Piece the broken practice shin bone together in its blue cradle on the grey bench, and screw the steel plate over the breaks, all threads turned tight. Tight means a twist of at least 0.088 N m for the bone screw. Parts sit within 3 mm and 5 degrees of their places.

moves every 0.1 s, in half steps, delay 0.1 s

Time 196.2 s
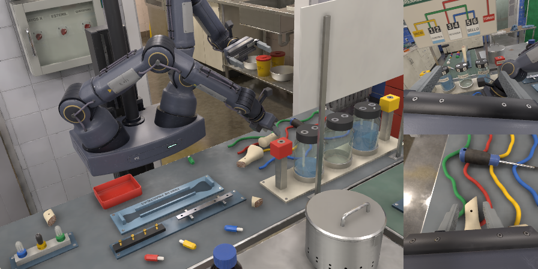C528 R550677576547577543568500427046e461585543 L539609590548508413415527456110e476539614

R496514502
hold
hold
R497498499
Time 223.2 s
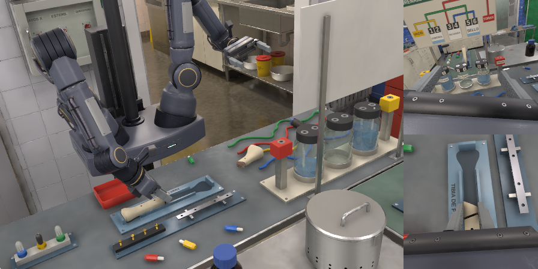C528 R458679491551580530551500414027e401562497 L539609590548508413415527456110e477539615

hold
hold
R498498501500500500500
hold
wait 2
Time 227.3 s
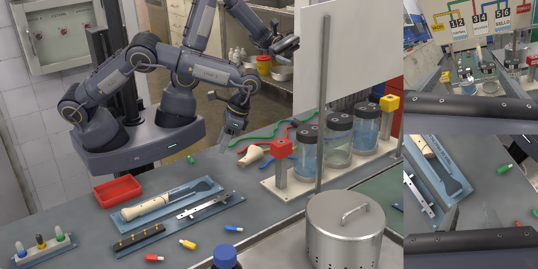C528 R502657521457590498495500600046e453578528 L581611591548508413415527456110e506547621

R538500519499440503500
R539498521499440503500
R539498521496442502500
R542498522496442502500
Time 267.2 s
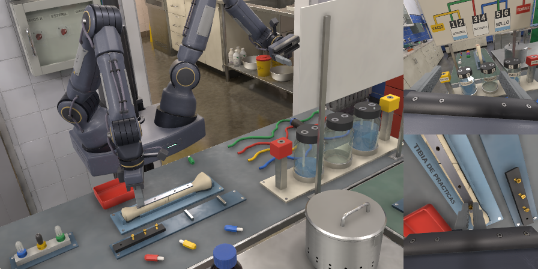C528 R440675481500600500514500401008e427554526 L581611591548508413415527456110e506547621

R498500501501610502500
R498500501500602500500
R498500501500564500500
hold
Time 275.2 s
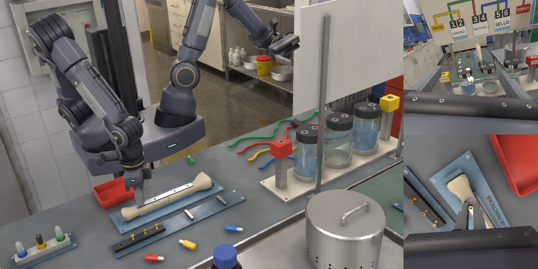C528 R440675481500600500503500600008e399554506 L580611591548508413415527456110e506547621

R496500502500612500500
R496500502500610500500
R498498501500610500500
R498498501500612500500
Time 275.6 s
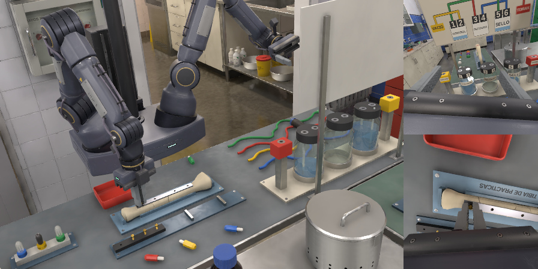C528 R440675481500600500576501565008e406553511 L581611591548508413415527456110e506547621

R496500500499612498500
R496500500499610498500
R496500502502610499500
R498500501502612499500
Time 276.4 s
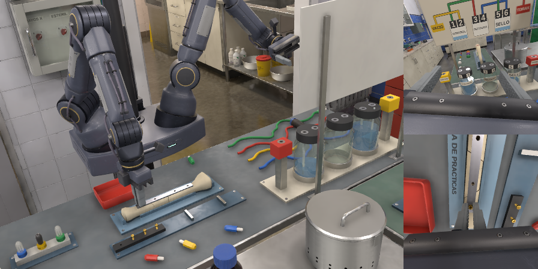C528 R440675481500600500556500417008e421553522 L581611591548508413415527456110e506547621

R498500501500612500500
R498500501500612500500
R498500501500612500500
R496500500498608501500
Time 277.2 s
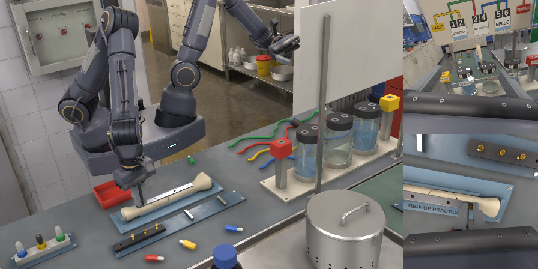C528 R440675481500600500430500429008e436558533 L581611591548508413415527456110e506547621

hold
R498498501500500500510
R498498501500500500509
hold
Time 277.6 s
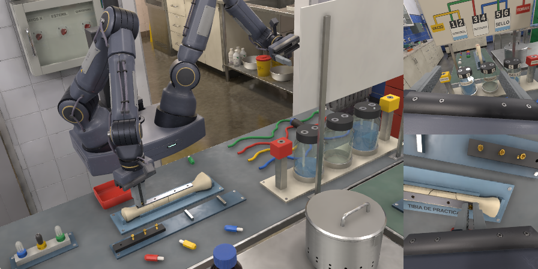C528 R440675481500600500430500429008e436558533 L581611591548508413415527456110e506547621

hold
R496498500
hold
R496500502499498498500
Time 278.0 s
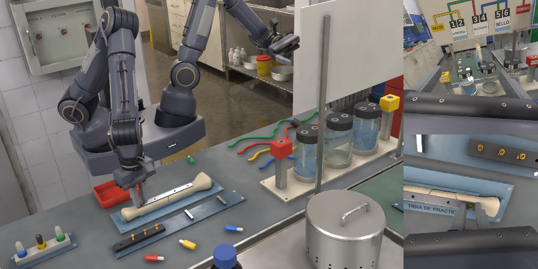C528 R440675481500600500430500429017e436558533 L581611591548508413415527456110e506547621

R498500501500466500500
R498500501500422500500
R500498500500396500500
R498498501500390500500
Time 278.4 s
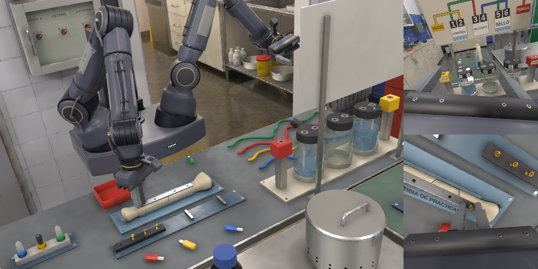C528 R440675481500600500461500408017e433556531 L581611591548508413415527456110e506547621

R498498501500388500500
R498500501500388500500
R498500501500388500500
R496498502500388500500
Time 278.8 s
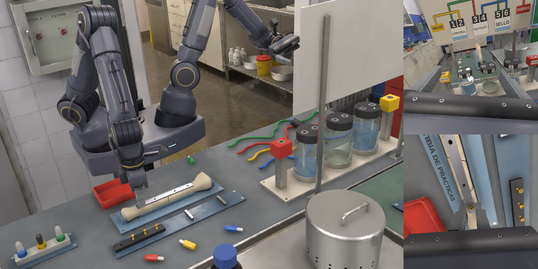C528 R440675481500600500533500406017e424553524 L581611591548508413415527456110e506547621

R498498501500388500500
R498498501500388500500
R498500501500388500500
R498500501500390500500
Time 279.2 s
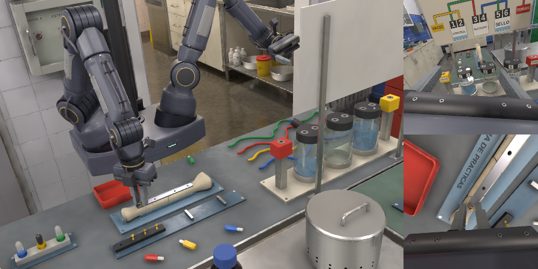C528 R440675481500600499596500472017e416552518 L581611591548508413415527456110e506547621

R496498502500392500500
R498498501500388500500
R498500501501390502500
R497500499501390502500
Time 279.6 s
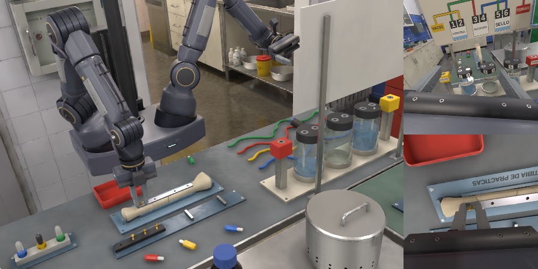C528 R440675481500600499585500552017e408552512 L580611591548508413415527456110e506547621

R498498501500388500500
R496498502500390500500
R496498502500390500500
R498500501500390500500
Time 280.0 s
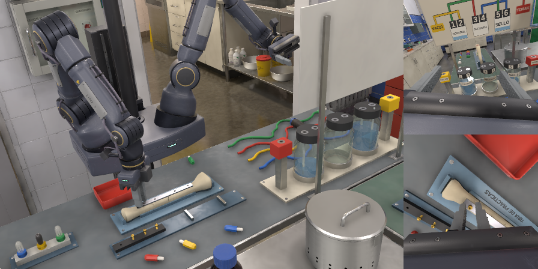C528 R440675481500600499518501598017e401554507 L580611591548508413415527456110e506547621

R498500501500388500500
R498500501500388500500
R498498501500388500500
R498500501500388500500
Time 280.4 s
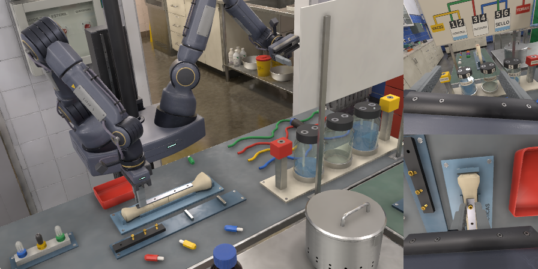C528 R440675481500600500440500580017e395556502 L580611591548508413415527456110e506547621

R498500501500388500500e481512485
R498500501500388500500
R498498501500388500500
R497498499500390500500
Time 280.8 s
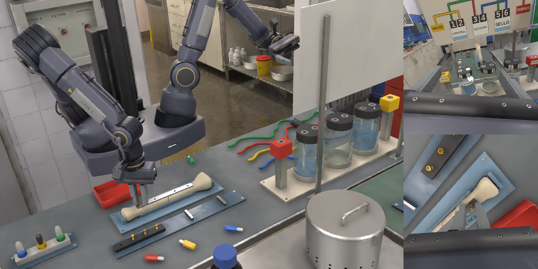C528 R440675481500600500400500507017e390559498 L580611591548508413415527456110e506547621

R498498501500390500500
R498500501500392500500
R498500501500420500500
R498500501500466500500
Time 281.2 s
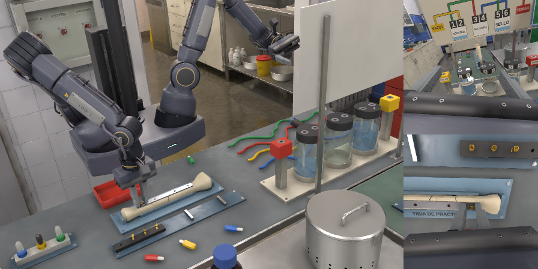C528 R440675481500600500420500440017e385563494 L580611591548508413415527456110e506547621

hold
hold
R498498501500500500483
hold
R496498500
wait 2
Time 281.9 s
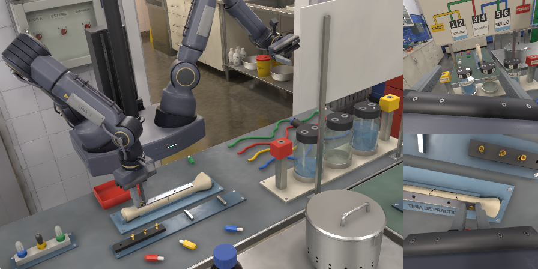C528 R440675481500600500430500428017e384563494 L580611591548508413415527456110e506547621

hold
hold
hold
R498500501499502498500
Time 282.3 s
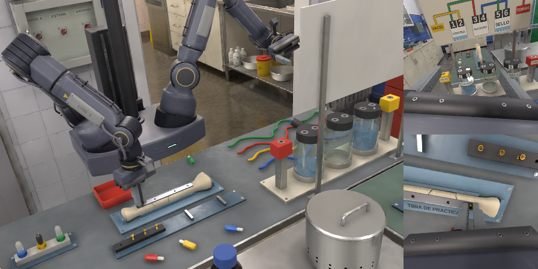C528 R440675481500600500430500428008e384563494 L580611591548508413415527456110e506547621

R498500501499534498500
R498500501500578500500
R498500501500604500500
R498500501500610500500
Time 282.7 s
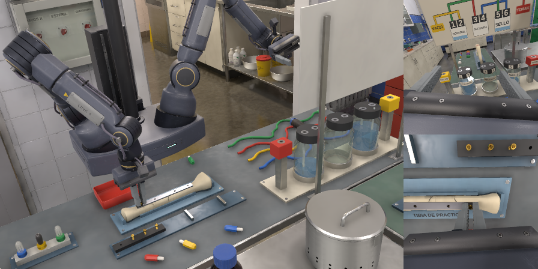C528 R440675481500600500413500451008e385562495 L580611591548508413415527456110e506547621

R498500501500612500500
R496500500500612500500
R496500500500610500500
R496500500500610500500
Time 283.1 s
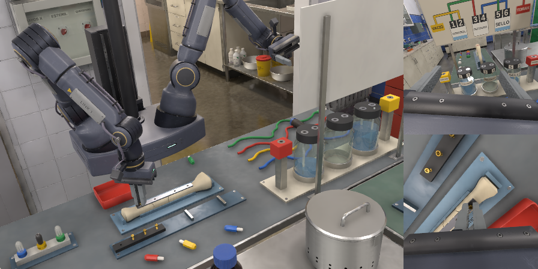C528 R440675481500600500405500532008e390559499 L581611591548508413415527456110e506547621

R497500499500612500500
R496500500500614500500
R496500500500610500500
R496500502500610500500
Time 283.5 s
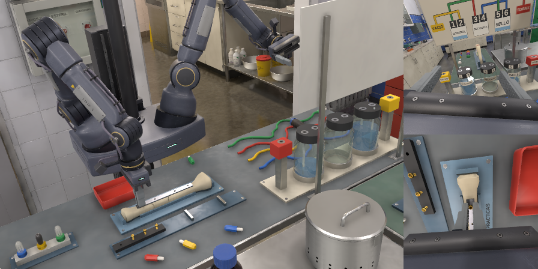C528 R440675481500600500451500587008e395556503 L581611591548508413415527456110e506547621

R496500500498610501500
R496500500500614500500
R496500500500612500500
R496500502500610500500
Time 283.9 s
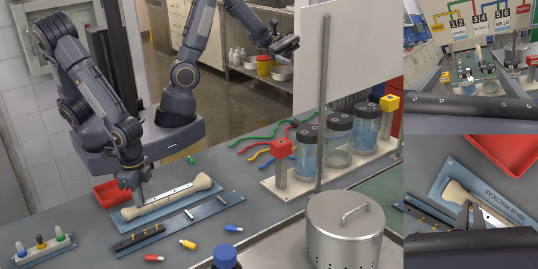C528 R440675481500600500542500591008e401554508 L581611591548508413415527456110e506547621

R496500502500612500500
R496500502500610500500
R498500501500610500500
R498500501500612500500e542498531
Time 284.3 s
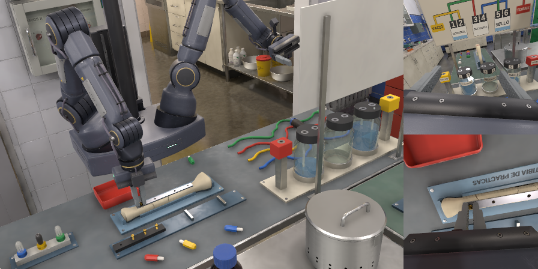C528 R440675481500600500595500531008e408552513 L581611591548508413415527456110e506547621

R498500501500612500500
R498500501500610500500
R498500501499612498500
R496500502499610498500
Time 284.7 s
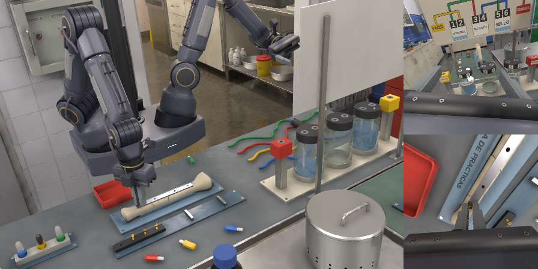C528 R440675481500600500586500449008e417552519 L581611591548508413415527456110e506547621

R496500502500610500500
R498500501500612500500
R498500501500612500500
R497500499500612500500
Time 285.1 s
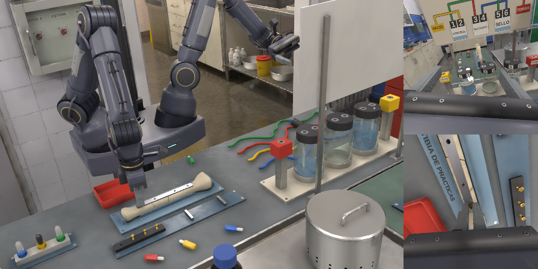C528 R440675481500600500531500405008e425554525 L581611591548508413415527456110e506547621

R497500499500612500500
R497500499499612498500
R498500501499580498500
R496500502500534500500
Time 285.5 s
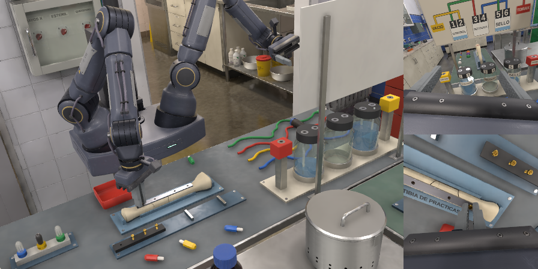C528 R440676481500600500441500419008e435557532 L581611591548508413415527456110e506547621

hold
hold
hold
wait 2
R496502502
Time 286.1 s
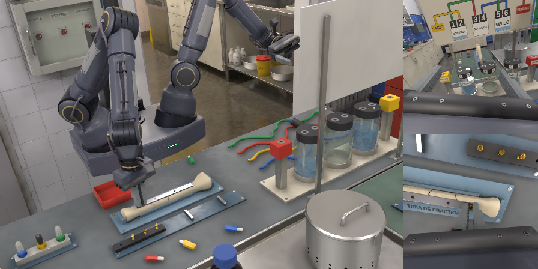C528 R440676481500600500430500429008e436558533 L581611591548508413415527456110e506547621

hold
hold
R498500501
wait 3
R497500499500500500510
hold
hold
R496500502
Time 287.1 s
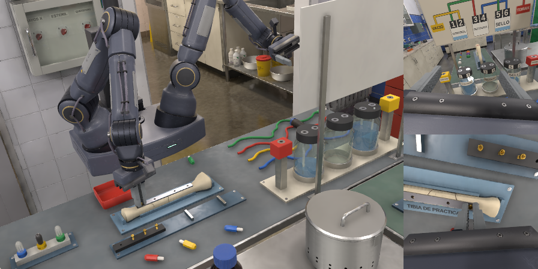C528 R440675481500600500430500429009e437559533 L581611591548508413415527456110e506547621

R496500502499492498500
R498498501499454498500
R496500502500412500500
R498500501500394500500
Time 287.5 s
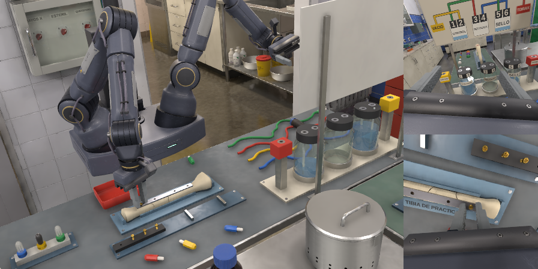C528 R440676481500600500435500424018e435557532 L581611591548508413415527456110e506547621

R498500501500388500500
R497498499500390500500
R498498501500388500500
R498498501500390500500
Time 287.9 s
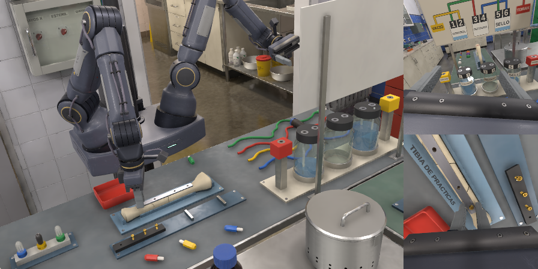C528 R440676481500600500520500402018e426554525 L581611591548508413415527456110e506547621

R496498502500390500500
R497500499500390500500
R498500501500390500500
R498498501500390500500
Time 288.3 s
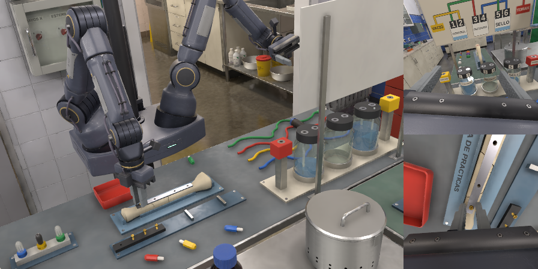C528 R440676481500600500586500449018e417552519 L580611591548508413415527456110e506547621

R496498502500388500500
R496498502500390500500
R498500501500390500500
R498500501500388500500
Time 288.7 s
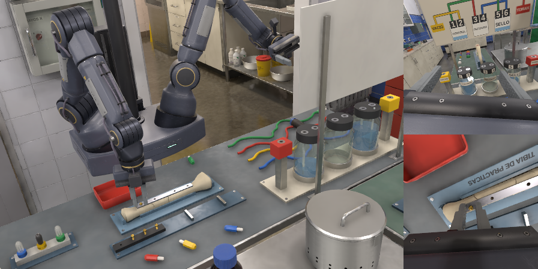C528 R440676481500600500596500529018e409552513 L581611591548508413415527456110e506547621

R498498501500390500500
R498498501500390500500
R498500501500388500500
R497500499500388500500
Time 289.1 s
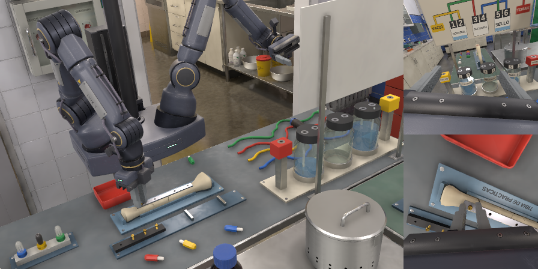C528 R440676481500600500543500590018e402554508 L580611591548508413415527456110e506547621

R498498501500388500500
R496498502500388500500
R496500502500390500500
R498500501500392500500
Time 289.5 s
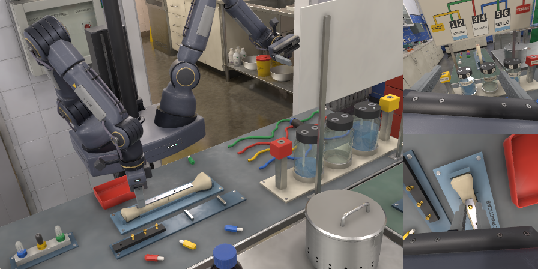C528 R440676481500600500460500592018e395556503 L580611591548508413415527456110e506547621

R498498501500390500500
R498498501500390500500
R498500501500388500500
R498500501500386500500
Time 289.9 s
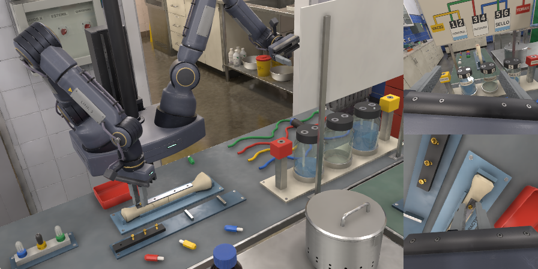C528 R440676481500600500406500533018e390559498 L580611591548508413415527456110e506547621

R498498501500386500500
R498498501500390500500
R498500501499398498500
R498500501499436498500
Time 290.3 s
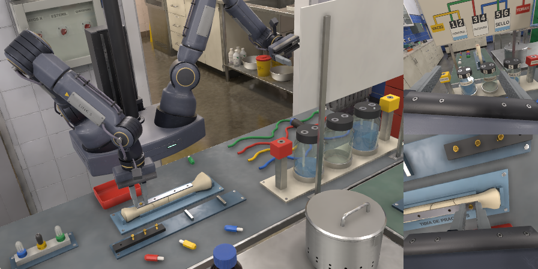C528 R440675481500600500413500452018e385563494 L580611591548508413415527456110e506547621

R498500501500476500500
hold
R498498501
R498498501500502500482
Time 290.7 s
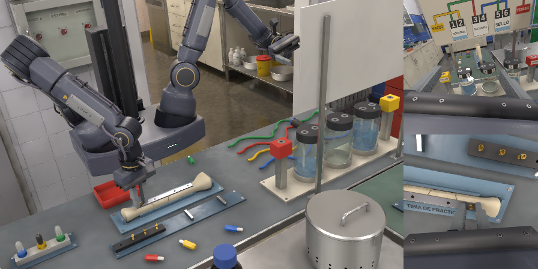C528 R440676481500600500430500428018e383564493 L580611591548508413415527456110e506547621

hold
hold
R497498499
hold
R498498501
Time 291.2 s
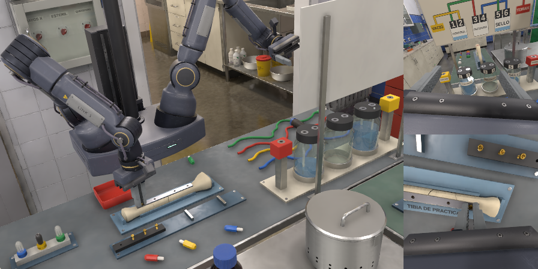C528 R440676481500600500430500429008e383564493 L580611591548508413415527456110e506547621

R498498501500508500500
R498498501500548500500
R498498501499592498500
R498498501499612498500
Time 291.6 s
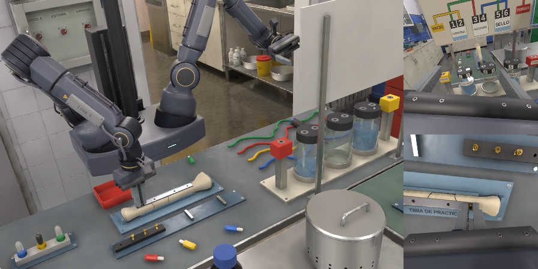C528 R440676481500600500420500441008e384563494 L580611591548508413415527456110e506547621

R498498501500618500500
R498498501500620500500
R497498499500618500500
R498498501500618500500
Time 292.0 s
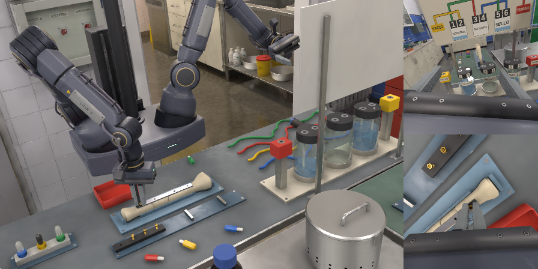C528 R440676481500600500403500522008e389560498 L580611591548508413415527456110e506547621

R497498499500616500500
R496498500500618500500
R496498500500618500500
R496500502500618500500e535486527
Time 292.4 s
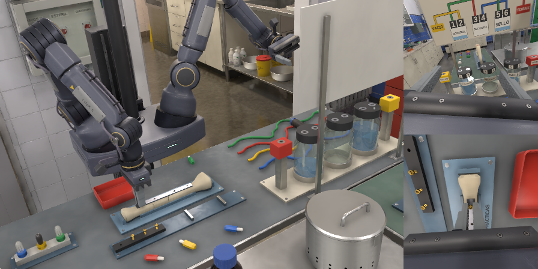C528 R440675481501600500456500590008e394556502 L581611591548508413415527456110e506547621

R498500501500618500500
R498500501501616502500
R497498499500618500500
R497498499500620500500
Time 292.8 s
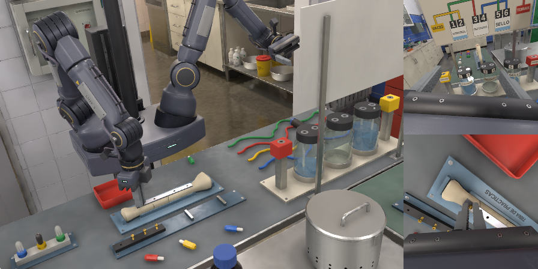C528 R440676481500600500541500591008e402554507 L580611591548508413415527456110e506547621

R496500502500616500500
R496500502500616500500
R496498502500616500500
R496498502500620500500
